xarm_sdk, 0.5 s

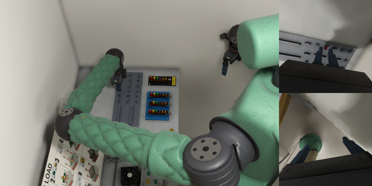R 424 -465 978, 1 1 -100, 1 -100 -1, 110. L 804 -63 896, 0 0 -100, 62 -78 0, 19. Base. Camera -105 630 2359, 44 -40 -80, -73 -68 -6
right.set_servo_cartesian([424.1, -464.6, 978.3, -179.5, -0.5, 0.6])
right.set_gripper_position(850)
left.set_servo_cartesian([804.0, -63.3, 895.9, -179.9, 0.0, 38.4])
left.set_gripper_position(146)
base.move(0.0, 0.0, 0.0)

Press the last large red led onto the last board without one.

right.set_servo_cartesian([424.4, -464.9, 978.0, -179.4, -0.5, 0.6])
left.set_servo_cartesian([805.3, -63.5, 884.0, -179.9, 0.0, 38.2])
